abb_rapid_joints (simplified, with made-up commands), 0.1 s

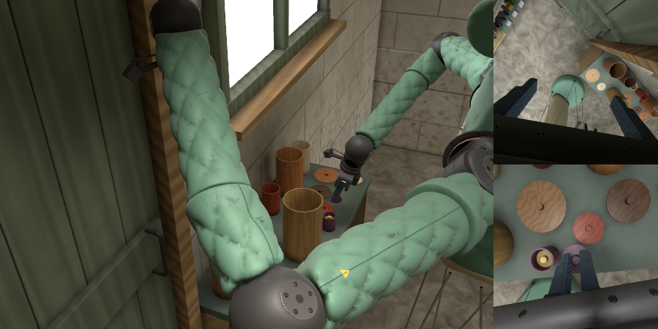R joints 70 64 -110 132 37 -63 73, 530 -269 97, 31 5 -95, 17 -99 1, 13. L joints 123 74 -88 115 -66 115 -99, 565 459 717, 0 0 -100, 58 -81 0, 110. Torso joints 770. Camera 23 1156 1220, 43 -71 -55, -87 -49 -4
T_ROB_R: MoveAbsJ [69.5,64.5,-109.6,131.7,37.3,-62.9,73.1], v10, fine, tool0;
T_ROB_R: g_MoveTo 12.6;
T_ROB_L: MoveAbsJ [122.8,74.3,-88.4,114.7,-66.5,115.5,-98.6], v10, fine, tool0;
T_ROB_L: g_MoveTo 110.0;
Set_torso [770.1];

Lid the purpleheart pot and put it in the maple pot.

T_ROB_R: MoveAbsJ [68.7,59.9,-108.9,132.2,36.3,-66.3,77.1], v300, fine, tool0;
T_ROB_R: g_MoveTo 0.0;
T_ROB_L: MoveAbsJ [122.9,74.3,-88.3,114.7,-66.4,115.6,-98.5], v10, fine, tool0;
Set_torso [769.2];
